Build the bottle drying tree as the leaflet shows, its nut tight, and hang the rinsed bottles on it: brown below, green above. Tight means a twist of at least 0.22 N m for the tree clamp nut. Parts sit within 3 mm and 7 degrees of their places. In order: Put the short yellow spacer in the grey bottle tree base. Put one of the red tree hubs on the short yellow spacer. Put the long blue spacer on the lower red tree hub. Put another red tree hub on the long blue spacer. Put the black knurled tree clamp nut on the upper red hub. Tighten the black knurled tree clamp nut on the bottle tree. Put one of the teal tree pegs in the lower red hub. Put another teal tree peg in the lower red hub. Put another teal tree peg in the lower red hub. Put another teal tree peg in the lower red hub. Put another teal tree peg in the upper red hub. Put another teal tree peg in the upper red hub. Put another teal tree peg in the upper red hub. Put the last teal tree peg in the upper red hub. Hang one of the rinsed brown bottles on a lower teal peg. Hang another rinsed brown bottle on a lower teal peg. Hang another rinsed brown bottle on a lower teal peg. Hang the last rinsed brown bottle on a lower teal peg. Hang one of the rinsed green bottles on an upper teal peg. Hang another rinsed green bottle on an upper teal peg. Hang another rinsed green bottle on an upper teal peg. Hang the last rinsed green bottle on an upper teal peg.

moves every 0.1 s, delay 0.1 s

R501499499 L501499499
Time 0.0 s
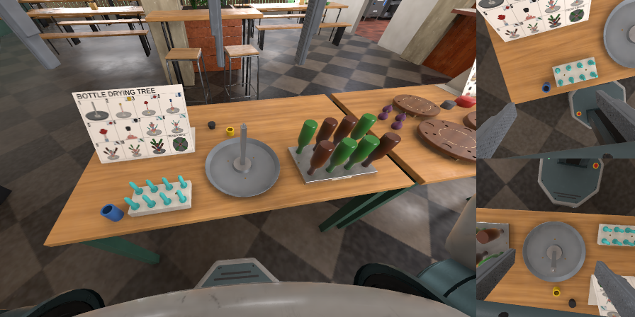C551 R511528325500600500400500494128e592478307 L405528321500600500600500506128e371472244

B501499503
B503495512
B505491524
B508486536
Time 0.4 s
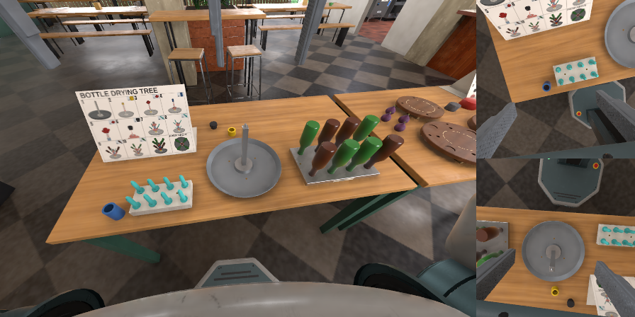C551 R511527325500600500400500494128e593478306 L405528321500600500600500506128e371472245

B511482547
B514479557
B516476565
B518474571
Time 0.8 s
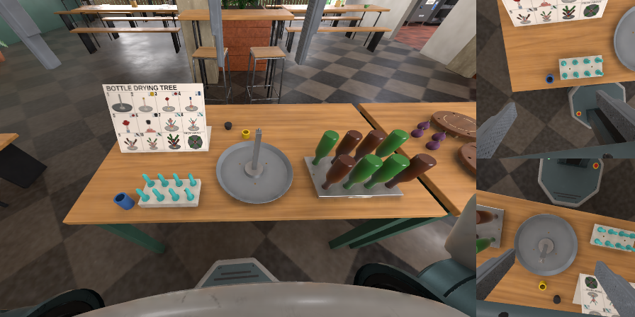C551 R511528325500600500400500494128e593478305 L405528321500600500600500506128e370472246

B519472576
B520471579
B520471580
B519472578
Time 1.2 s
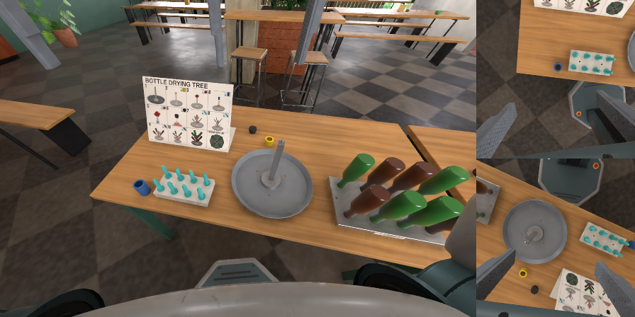C551 R511528325500600500400500494128e593478304 L405528321500600500600500507128e370472247

B518473574
B517474569
B516477563
B513480554
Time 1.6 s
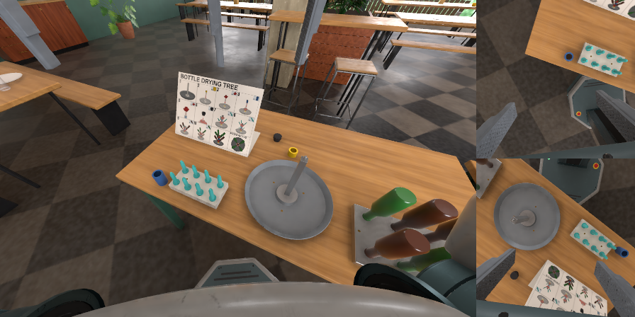C551 R511528325500600500400500494128e593478304 L405528321500600500600500507128e370472246

B510484544
B508488533
B505492521
B502497509
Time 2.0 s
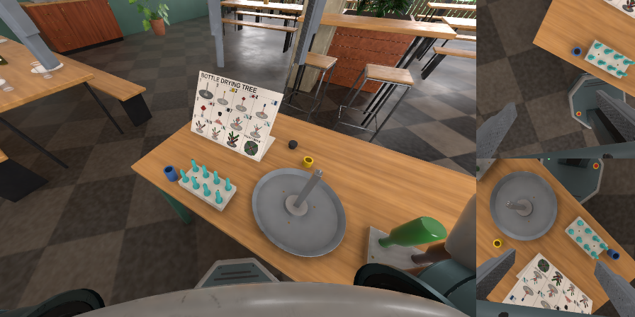C551 R511528325500600500400500494128e592477306 L405528321500600500600500506128e370472244

hold
hold
hold
hold
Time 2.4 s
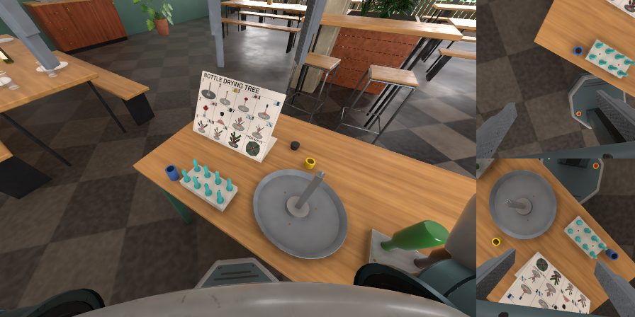C551 R511527325500600500400500494128e592477307 L405528321500600500600500507128e371472244

hold
R505504500500502501460
R509510501499505502460
R518521504498510504460
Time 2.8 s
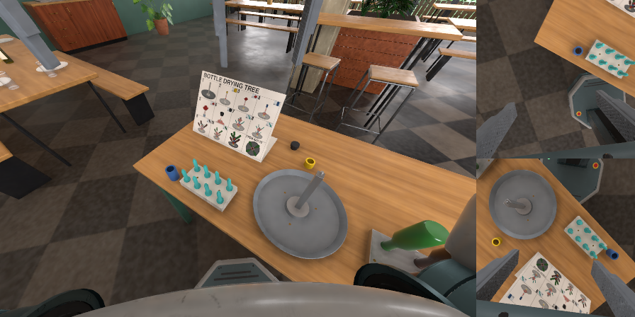C551 R511528325500600500400500494102e592478307 L405528321500600500600500507128e371472244

R527532508497515506484
R536541511496520508500e551530499
R541547513496523510500e558535496
R543551514495524510500e561540493
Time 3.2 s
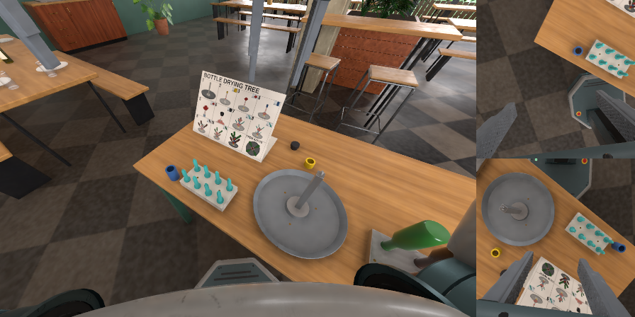C551 R519538328493600497401493511072e603484308 L405528321500600500600500507128e371472244

R543552513495524510500e560543491
R543553514494525510500e558546488
R543552514494525510500e555547485
R543552514493525510500e552549482
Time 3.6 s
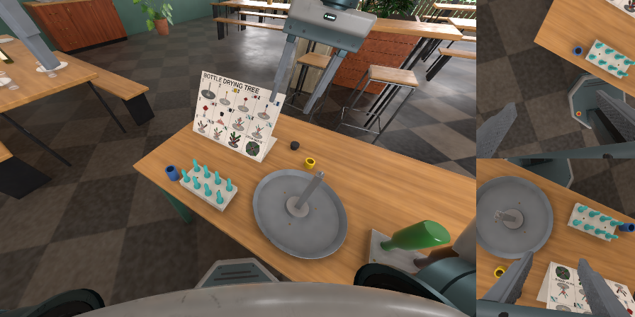C551 R533555333480598495409484538072e622497305 L405528321500600500600500506128e370472244

R543552514493524510500e549549479
R543552514492524510500e545549477
R543552515492524510500e542547474
R543552515492524509500e538546473
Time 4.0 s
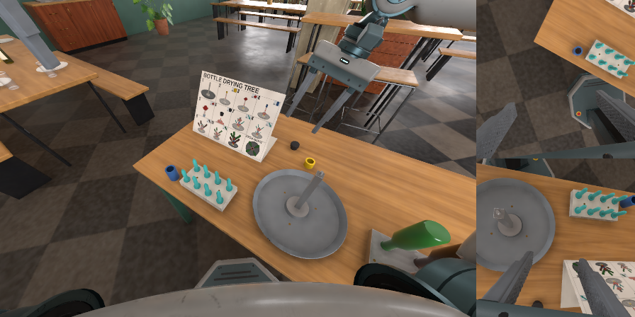C551 R546572338468594494425479563072e638512298 L405528321500600500600500507128e370472244

R543552515492524509500
R543552515491524509500
R543552516491524510500
R543552516491523510500
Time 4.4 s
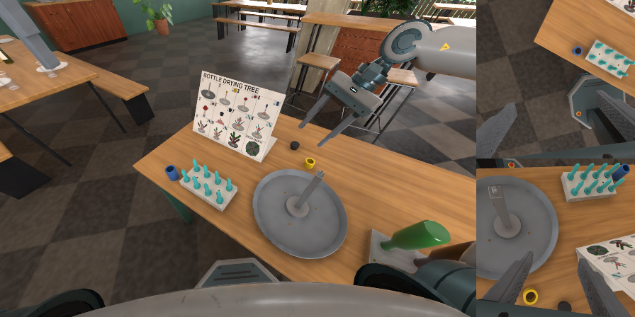C551 R560589343456590495447479582072e650527289 L405527321500600500600500506128e370472244

R543551516490523510500
R543551516490523509500e514529479
R543551515489523509500e512524480
R542551516489523509500
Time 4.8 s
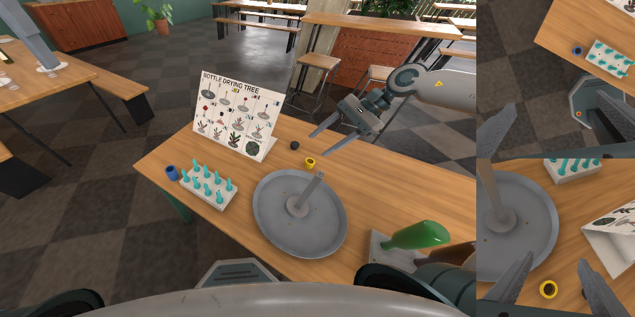C551 R574606349445584497471485595072e657539281 L405527321500600500600500507128e370472244

R542550515489522510500
R538545514490520509500
R533538512492517508500
R524528509494513505500
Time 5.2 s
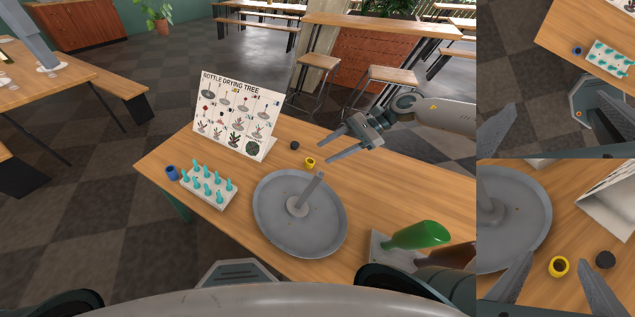C551 R587621354436577501496495600072e659547276 L405527321500600500600500506128e370472244

R517519506496509503500
R509510503
hold
R501500500500501500500
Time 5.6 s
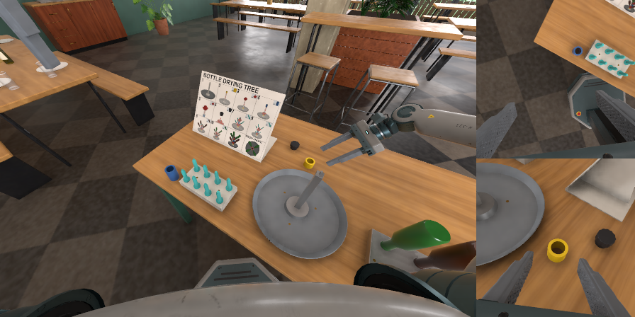C551 R592628356433574504506500600072e660550276 L405527321500600500600500507128e370472244

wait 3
R499499499
hold
R498498498
hold
hold
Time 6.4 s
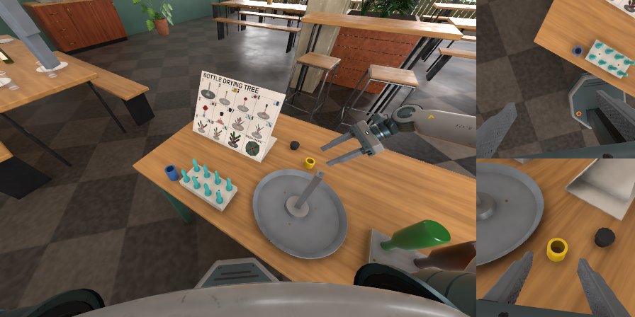C551 R592628356433574504506500600072e660550275 L405527321500600500600500507128e370472244

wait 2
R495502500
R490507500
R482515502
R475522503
